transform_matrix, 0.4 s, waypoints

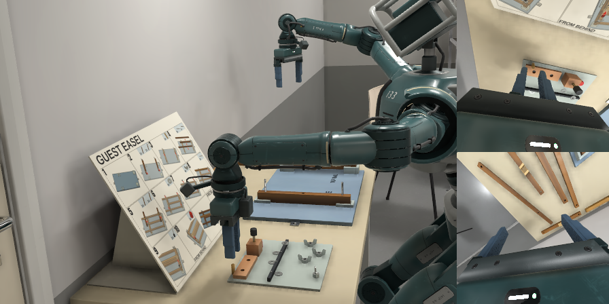R 481 -404 1053, -1 -1 -100, 42 91 -1, 110. L 426 554 844, 0 0 -100, -1 -100 0, 24. Base. Camera 111 1533 1323, 29 -92 -26, -96 -29 -6
right matrix: -0.907 0.421 -0.005 0.481 0.421 0.907 -0.009 -0.404 0.001 -0.010 -1.000 1.053; gripper: 0.110
left matrix: 1.000 -0.009 -0.001 0.426 -0.009 -1.000 0.002 0.554 -0.001 -0.002 -1.000 0.844; gripper: 0.024
base: 0.000 0.000 0.000

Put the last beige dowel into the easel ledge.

right matrix: -0.907 0.421 -0.006 0.481 0.421 0.907 -0.009 -0.404 0.001 -0.010 -1.000 1.053
left matrix: 1.000 -0.009 -0.002 0.426 -0.009 -1.000 0.001 0.553 -0.002 -0.001 -1.000 0.812
